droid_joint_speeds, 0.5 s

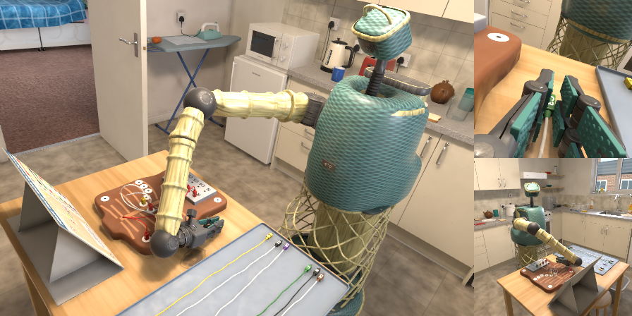R joints 101 16 41 77 -21 -113 33, 635 -116 29, -96 -10 -26, -11 99 0, 11. Torso joints 513. Base. Camera 1241 535 846, -61 -60 -51, -75 65 12

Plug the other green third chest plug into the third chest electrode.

[0.13, 0.04, 0.00, 0.11, -0.02, 0.08, 0.02, 1.00, 0.001, 0.000, 0.000, 0.000]
